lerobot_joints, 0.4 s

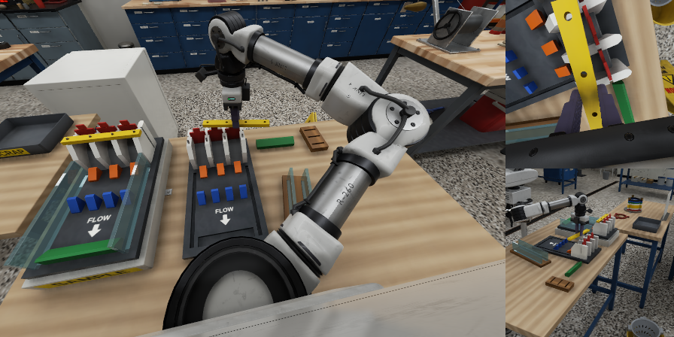R joints 61 108 -73 103 -69 101 -32, 698 -44 182, 1 0 -100, 98 -18 1, 23. Torso joints 523. Base. Head -10 52. Camera 244 -14 508, 61 -11 -78, -18 -98 0
{"j1.pos": 60.7, "j2.pos": 107.6, "j3.pos": -73.2, "j4.pos": 103.5, "j5.pos": -68.9, "j6.pos": 101.2, "j7.pos": -32.3, "grip.pos": 21, "t1.pos": 522.6, "forward.pos": 0.0, "left.pos": 0.0, "turn_left.pos": 0.0, "pan.pos": -10.4, "tilt.pos": 51.5}

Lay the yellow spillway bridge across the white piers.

{"j1.pos": 52.6, "j2.pos": 107.1, "j3.pos": -75.0, "j4.pos": 105.6, "j5.pos": -69.5, "j6.pos": 98.8, "j7.pos": -32.3, "grip.pos": 0, "t1.pos": 522.7, "forward.pos": 0.0, "left.pos": 0.0, "turn_left.pos": 0.0, "pan.pos": -10.4, "tilt.pos": 51.5}
